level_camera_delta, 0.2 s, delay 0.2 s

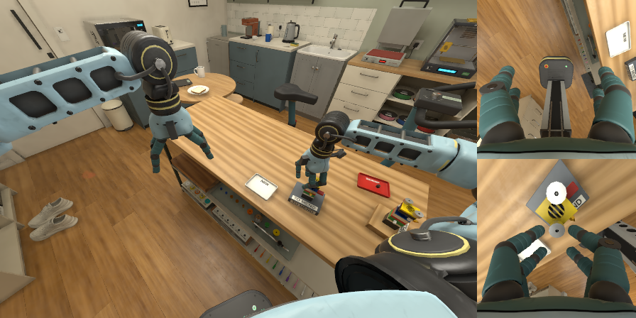R 240 462 350, 0 100 1, 19 1 -98, 31, tips 19 -24 131, 19 24 132, -19 23 131, -19 -23 131. L -143 294 297, 0 100 0, 94 0 35, 112, tips 19 66 131, 19 -66 131, -19 -66 131, -19 66 131. Base. Camera 606, 0 71 70, 100 0 0

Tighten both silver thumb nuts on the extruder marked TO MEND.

R522500501500499500499t500499500i500500500m500500500r500500500 L500500500 B500500500
